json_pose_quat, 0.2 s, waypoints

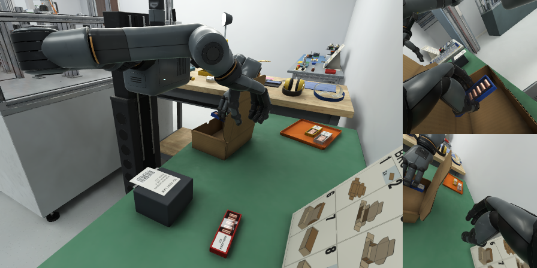R 523 -238 1054, 9 10 -99, 59 80 14, 28, tips 17 24 124, 26 69 125, 6 69 125, -15 69 121. L 369 2 944, -10 -13 -99, 10 98 -14, 35, tips 16 -17 124, 25 -69 124, 6 -68 124, -14 -65 121. Base. Camera 674 -783 1275, -42 79 -44, 88 48 3
{"right": {"position": [0.523, -0.238, 1.054], "rotation": [0.026, 0.313, 0.947, 0.063], "gripper": 0.028, "thumb": [0.017, 0.024, 0.124], "index": [0.026, 0.069, 0.125], "middle": [0.006, 0.069, 0.125], "ring": [-0.015, 0.069, 0.121]}, "left": {"position": [0.369, 0.002, 0.944], "rotation": [0.048, -0.051, -0.995, 0.070], "gripper": 0.035, "thumb": [0.016, -0.017, 0.124], "index": [0.025, -0.069, 0.124], "middle": [0.006, -0.068, 0.124], "ring": [-0.014, -0.065, 0.121]}, "base": [0.000, 0.000, 0.000]}

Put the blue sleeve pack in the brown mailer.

{"right": {"position": [0.523, -0.238, 1.053], "rotation": [0.026, 0.313, 0.947, 0.064], "gripper": 0.029, "index": [0.025, 0.069, 0.125], "ring": [-0.014, 0.069, 0.121]}, "left": {"position": [0.364, -0.042, 0.943], "rotation": [0.018, -0.069, -0.994, 0.079], "gripper": 0.020, "thumb": [0.018, -0.030, 0.121], "index": [0.026, -0.063, 0.123], "middle": [0.006, -0.062, 0.122], "ring": [-0.014, -0.064, 0.120]}}
